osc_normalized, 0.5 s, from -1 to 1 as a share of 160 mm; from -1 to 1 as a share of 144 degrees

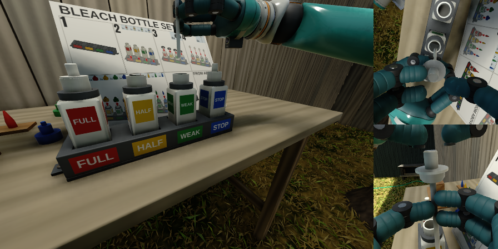R 450 18 219, -35 94 -2, 94 35 -2, 0, tips 0 -10 129, 12 7 130, -12 7 130. L 453 17 276, -3 -2 -100, 76 65 -4, 16, tips 0 17 129, 12 -16 130, -12 -16 130. Base. Head 0 25. Camera 189 0 148, 91 0 -42, 0 -100 0

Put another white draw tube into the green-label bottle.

[0.000, -0.003, 0.000, 0.001, -0.001, 0.000, 1.00, 0.000, 0.000, 0.000, 0.000, 0.000, 0.000, 0.000, 0.000, 0.000, 0.002, 0.000, -0.099, 0.000, 0.000, 0.000, 0.94, 0.000, -0.032, 0.004, 0.000, 0.042, 0.004, 0.000, 0.036, 0.004, 0.000, 0.000, 0.000, 0.000, 0.000]
